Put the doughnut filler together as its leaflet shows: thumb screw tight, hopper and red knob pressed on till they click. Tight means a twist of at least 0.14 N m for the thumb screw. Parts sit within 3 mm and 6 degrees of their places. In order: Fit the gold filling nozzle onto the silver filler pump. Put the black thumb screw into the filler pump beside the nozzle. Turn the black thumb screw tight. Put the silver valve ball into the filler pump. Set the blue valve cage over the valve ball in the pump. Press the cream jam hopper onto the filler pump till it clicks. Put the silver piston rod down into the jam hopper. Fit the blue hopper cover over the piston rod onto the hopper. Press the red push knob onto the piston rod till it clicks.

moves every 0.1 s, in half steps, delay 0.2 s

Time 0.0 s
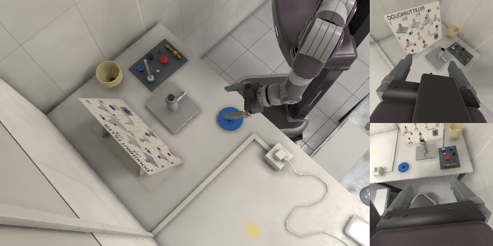C571 R533789493450568445426500567094e566681521 L518788369415552507509500600094e571690369

hold
L502500501 B502500503
B506502512
B512504524
B518506536
B524507547
R496500499 B529509556
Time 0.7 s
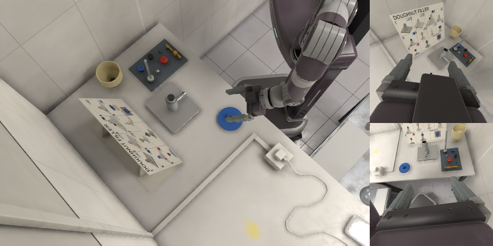C571 R528789488453567443423500564094e561681519 L520788364415552503504500600094e571690367

L496500499 B533511564
B537512571
B539513576
B540513578
B540514579
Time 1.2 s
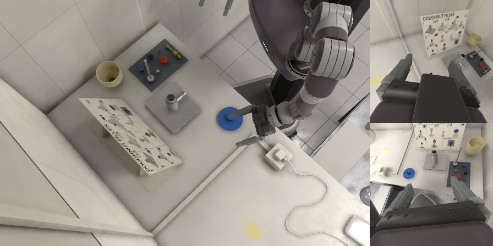C571 R508789466466567435412500547094e533681502 L524788343416552486484500599094e575690355

B539514578
B538513574
B535511569
B532510562
B528509554
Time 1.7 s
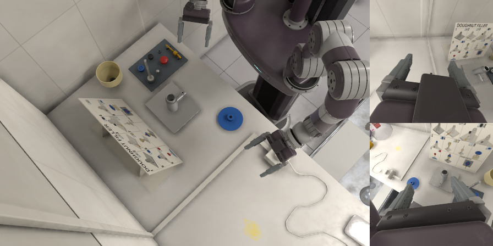C571 R487789425487568428401500517094e503681470 L541788312424552461454500589094e585690342

B522507543
B516505532
B511503521
hold
hold
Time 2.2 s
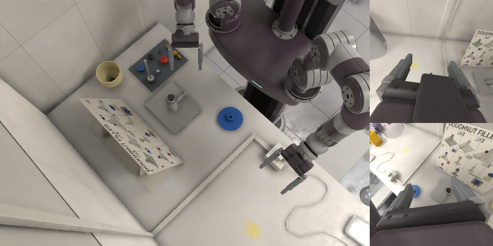C571 R482789401500568426400500501094e489681446 L554788299432552449440500580094e593690335

hold
hold
hold
hold
hold
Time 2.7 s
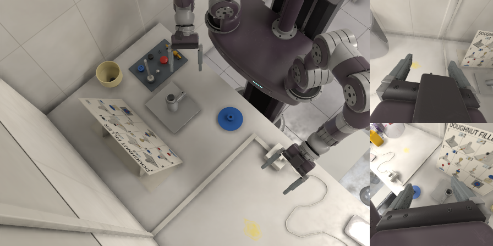C571 R482789401500568426400500500094e488681444 L554788299432552448440500580094e593690334

Re484498500 Le499500502
hold
hold
R491504513500498500500
R484510528503496500500
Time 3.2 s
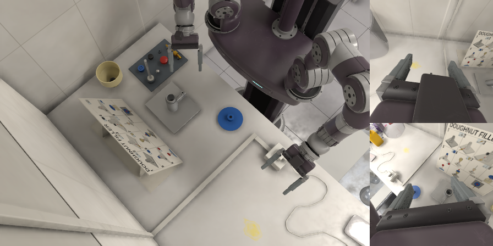C571 R482789401500568426400500500094e486681444 L554788299432552448440500580094e593690335

R473530543503494500500
R466550555504492501500
R461564564506488500500
R459570568507484501500
R461574569509482502500
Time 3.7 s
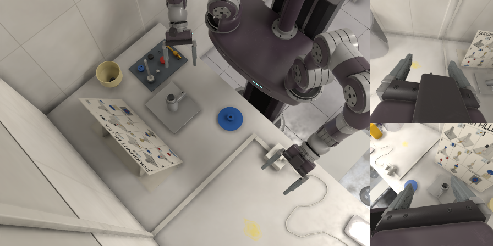C571 R477795409503569428400500496094e477686451 L555788299432552448440500580094e593690335

R464576572509478502500
R469576576509474502500
R473576577510472504460
R477576578510470504460
R480576581510468504467
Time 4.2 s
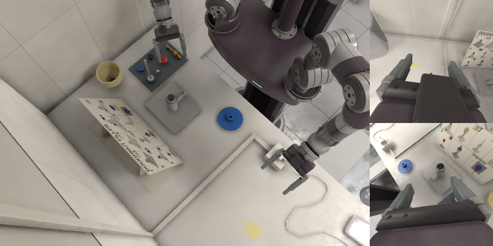C571 R466816430517573434403500474093e462704466 L554788299432552448440500580094e593690335

R485576582510468504500
R489576583509470505500
R492576583509472505500
R495574583509472505500
R496568578507476504500e484562539 Le499500502
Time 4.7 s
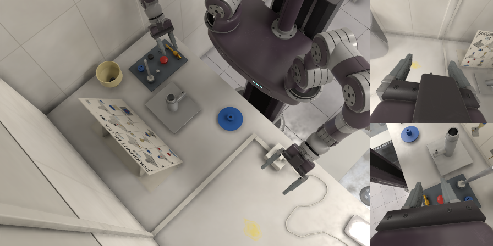C571 R462837452532578446414499449046e455722477 L554788299432552448440500580094e593690335

R495562570506480505500
R496552557506484505500
R496538544506490502500
R497520524504494501500
hold
